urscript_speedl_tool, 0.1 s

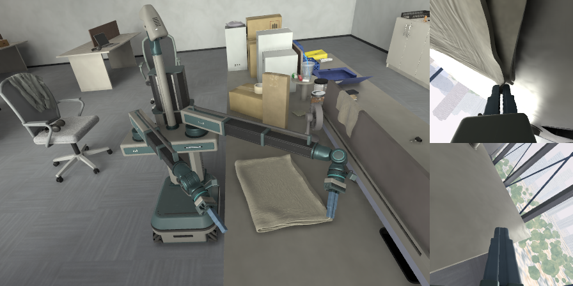R -48 746 614, 52 30 -80, -48 -67 -56, 0. L 367 815 703, -34 59 -73, 81 58 8, 4. Camera 848, -6 53 85, 99 10 0

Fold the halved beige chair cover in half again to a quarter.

speedl(in_tool([0.000, 0.000, 0.000, 0.00, 0.00, 0.00]), a=5) # right
rq_move(254) # right
speedl(in_tool([0.001, -0.002, 0.006, 0.04, -0.01, -0.01]), a=5) # left
rq_move(211) # left
